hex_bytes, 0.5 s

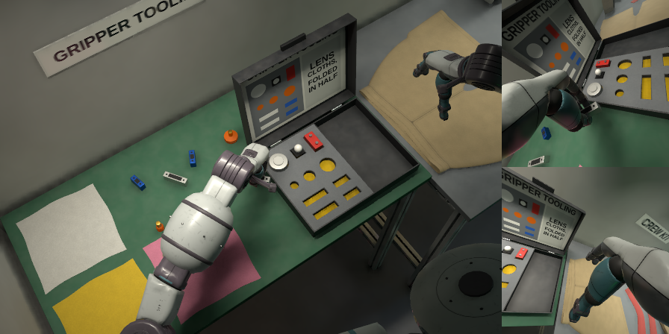R 416 1162 866, 0 100 0, -27 0 96, 119, tips 21 -14 152, 30 130 154, 6 130 155. L -39 1385 749, 0 100 0, -28 0 -96, 13, tips 22 -42 153, 30 -76 154, 6 -76 154. Base. Camera 1490, -4 87 49, 100 4 0

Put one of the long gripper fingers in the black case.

800800800800800800000800800800800800800800800800B1C7EF7E7806807427FF3800800800800800800800800800800800800
